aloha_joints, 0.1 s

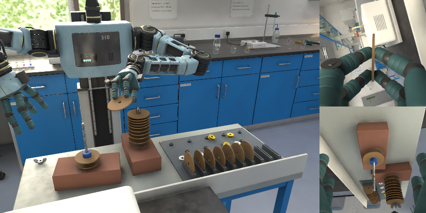R joints 119 56 -116 91 -57 73 38, 522 -231 224, 7 37 -93, -99 17 0, 112, tips 19 -66 131, 19 66 131, -19 66 131, -19 -66 131. L joints 65 45 -77 130 0 -60 62, 535 25 256, 89 -40 -20, -9 28 -96, 0, tips 18 7 130, 19 -6 131, -19 -6 131, -19 7 131. Torso joints 677. Base. Camera 1255 -88 534, -87 28 -39, 31 95 0
[1.126, 0.785, -1.349, 2.267, 0.001, -1.049, 1.088, 0.00, 0.018, 0.007, 0.130, 0.019, -0.006, 0.131, -0.019, -0.006, 0.131, -0.019, 0.007, 0.131, 2.068, 0.970, -2.024, 1.586, -1.002, 1.282, 0.670, 1.00, 0.019, -0.066, 0.131, 0.019, 0.066, 0.131, -0.019, 0.066, 0.131, -0.019, -0.066, 0.131, 0.677, 0.000, 0.000, 0.000]

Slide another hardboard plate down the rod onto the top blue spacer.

[0.970, 0.456, -1.404, 2.112, -0.407, -1.213, 1.322, 0.00, 0.018, -0.008, 0.123, 0.019, 0.017, 0.117, -0.019, 0.016, 0.118, -0.019, -0.014, 0.118, 2.065, 0.972, -2.025, 1.589, -1.004, 1.277, 0.669, 1.00, 0.019, -0.066, 0.131, 0.019, 0.066, 0.131, -0.019, 0.066, 0.131, -0.019, -0.066, 0.131, 0.679, 0.000, 0.000, 0.000]
